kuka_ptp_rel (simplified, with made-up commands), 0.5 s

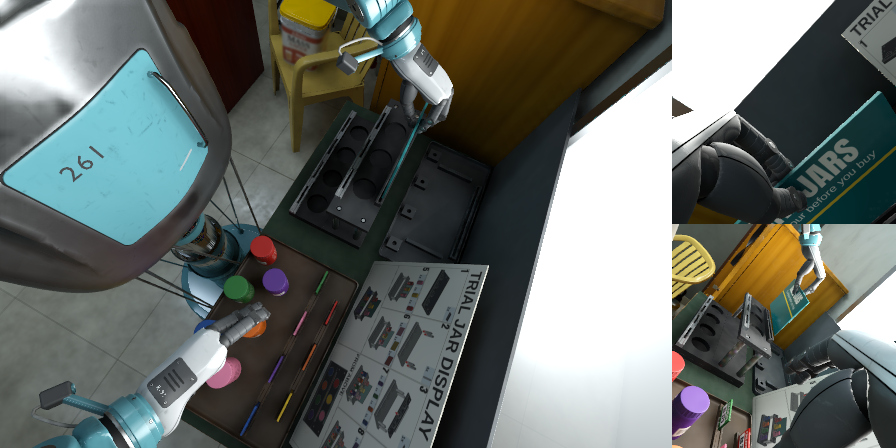R joints 0 44 -12 129 79 -62 -40, 319 -142 1088, 11 32 -94, 29 89 34, 96, tips 15 -12 123, 21 106 124, 4 106 125. L joints 8 54 -6 133 34 -79 36, 421 324 1141, 14 4 -99, -99 1 -14, 0, tips 15 -39 125, 21 -54 126, 4 -53 126. Torso joints 491. Base. Camera 425 -88 1578, -10 35 -93, 89 45 7

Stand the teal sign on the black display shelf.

L: PTP_REL {A1 -0.34, A2 0.21, A3 -0.33, A4 -1.62, A5 1.47, A6 1.99, A7 -2.15}
